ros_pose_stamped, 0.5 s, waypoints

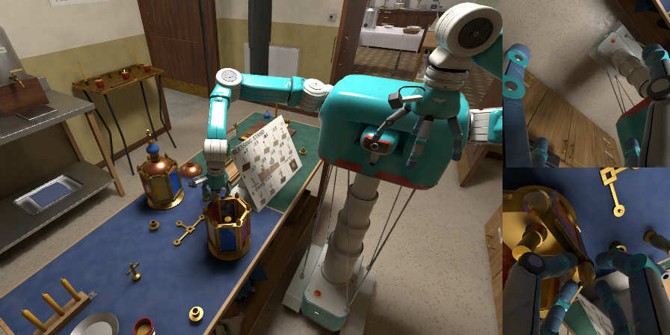R 442 -456 998, -5 -13 -99, -93 -34 10, 29, tips 0 -21 123, 21 0 123, 0 22 123, -21 0 123. L 414 67 1359, 0 0 -100, 0 -100 0, 126, tips 0 73 123, 73 0 123, 0 -73 123, -73 0 123. Base. Camera 975 8 1645, -69 -41 -60, -51 86 -1
right_pose: {position: {x: 0.4416, y: -0.4557, z: 0.9983}, orientation: {x: 0.820, y: -0.568, z: 0.016, w: 0.071}}
right_gripper: {position: 0.0294}
right_thumb: {thumb_x: 0.0000, thumb_y: -0.0211, thumb_z: 0.1226}
right_index: {index_x: 0.0215, index_y: 0.0000, index_z: 0.1231}
right_middle: {middle_x: 0.0000, middle_y: 0.0217, middle_z: 0.1232}
right_ring: {ring_x: -0.0213, ring_y: 0.0000, ring_z: 0.1228}
left_pose: {position: {x: 0.4141, y: 0.0672, z: 1.3588}, orientation: {x: 1.000, y: 0.000, z: -0.001, w: 0.001}}
left_gripper: {position: 0.1261}
left_thumb: {thumb_x: 0.0000, thumb_y: 0.0727, thumb_z: 0.1231}
left_index: {index_x: 0.0728, index_y: 0.0000, index_z: 0.1231}
left_middle: {middle_x: 0.0000, middle_y: -0.0728, middle_z: 0.1231}
left_ring: {ring_x: -0.0728, ring_y: 0.0000, ring_z: 0.1231}
base: {forward: 0.0000, left: 0.0000, turn_left: 0.000}

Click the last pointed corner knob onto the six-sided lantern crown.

right_pose: {position: {x: 0.4420, y: -0.4549, z: 1.0005}, orientation: {x: 0.822, y: -0.570, z: 0.004, w: 0.003}}
right_gripper: {position: 0.0291}
right_thumb: {thumb_x: 0.0000, thumb_y: -0.0212, thumb_z: 0.1226}
right_index: {index_x: 0.0221, index_y: 0.0000, index_z: 0.1231}
right_middle: {middle_x: 0.0000, middle_y: 0.0221, middle_z: 0.1232}
right_ring: {ring_x: -0.0212, ring_y: 0.0000, ring_z: 0.1229}
left_pose: {position: {x: 0.4139, y: 0.0670, z: 1.3589}, orientation: {x: 1.000, y: 0.000, z: -0.001, w: 0.001}}
base: {forward: 0.0001, left: 0.0000, turn_left: 0.000}
